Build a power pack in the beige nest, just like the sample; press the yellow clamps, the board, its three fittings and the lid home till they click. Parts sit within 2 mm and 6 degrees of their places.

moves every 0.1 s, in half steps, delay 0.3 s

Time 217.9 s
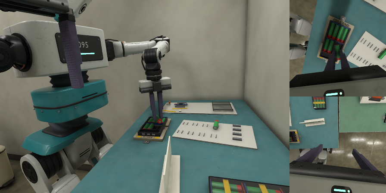C513 R462509315500600500454500411128e387435308 L510565421501600500600499509017e529483492

L498506500500514502500
L500502500
L500502502500502500500
L500500500
hold
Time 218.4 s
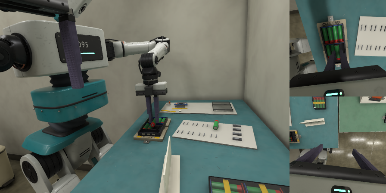C513 R462509315500600500454500411128e387435308 L507569422500600500595500469017e529484492

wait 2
L502506500
L502514500
L502516500
L500514498
L500512500
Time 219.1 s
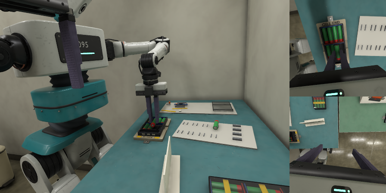C513 R462509315500600500454500411128e387435308 L507569422500600500595500468017e529484492

L500510500
L500506500
L500504500500500500510
L500502500500500500505
hold
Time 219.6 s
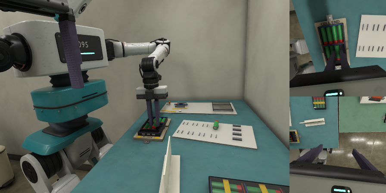C513 R462509315500600500454500411128e387435308 L507573422500600500595500468017e529486492

hold
hold
hold
hold
hold
